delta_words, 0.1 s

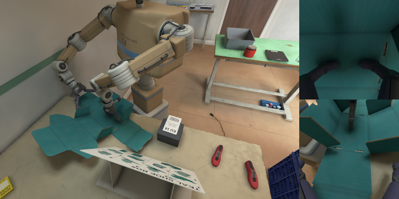R -426 696 685, 62 68 -39, -54 1 -84, 126, tips 0 -101 126, 0 102 129. L -261 734 568, -2 100 2, 78 2 -63, 45, tips 0 30 129, 0 -31 130. Base. Camera 735, -2 70 71, 100 3 0

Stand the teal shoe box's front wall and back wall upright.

R right 5 down 24 near 16 tipnear 1 ccw 1 tipright 3t500500501i500500500 L left 1 down 7 away 1 tipaway 0 open 1t500499503i500498502 B500500500
